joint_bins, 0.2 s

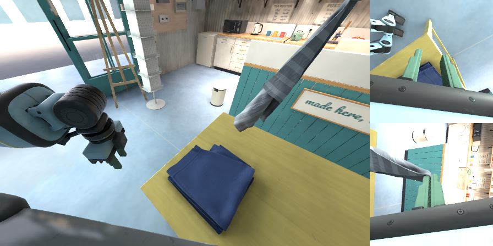R joints 123 41 -46 89 55 -96 122, 611 -310 1395, 86 0 -50, 50 0 86, 2. L joints 105 62 -75 135 94 -99 -7, 349 251 1011, 0 0 -100, 98 17 0, 34. Torso joints 448. Base. Head 9 43. Camera 172 13 1367, 72 11 -68, 15 -99 0

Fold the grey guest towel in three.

128 128 128 129 128 128 128 0 128 129 128 129 128 128 128 78 128 119 109 112 128 128
